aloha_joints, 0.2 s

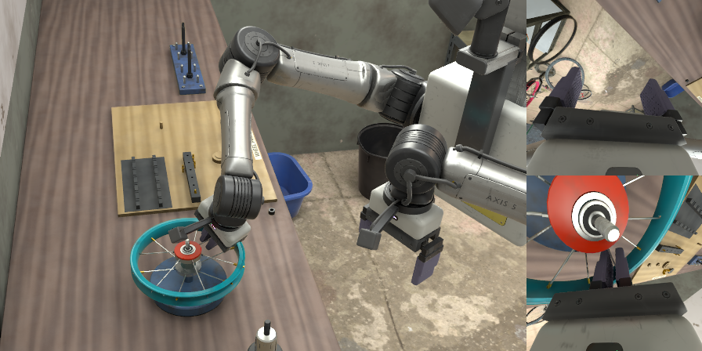R joints 114 28 -125 92 -83 91 51, 561 -241 934, -3 -46 -89, 9 -89 45, 9. L joints 122 32 -98 94 118 -98 62, 500 136 1140, 0 0 -100, 0 -100 0, 94. Torso joints 221. Base. Camera 1157 561 1830, -54 -60 -60, -77 64 5
[2.138, 0.556, -1.711, 1.638, 2.061, -1.703, 1.081, 1.00, 1.988, 0.493, -2.180, 1.613, -1.449, 1.586, 0.894, 0.09, 0.221, 0.000, 0.000, 0.000]

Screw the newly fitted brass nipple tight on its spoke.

[2.134, 0.557, -1.712, 1.644, 2.058, -1.697, 1.085, 1.00, 1.998, 0.412, -2.250, 1.610, -1.497, 1.653, 0.998, 0.00, 0.224, 0.000, 0.000, 0.000]
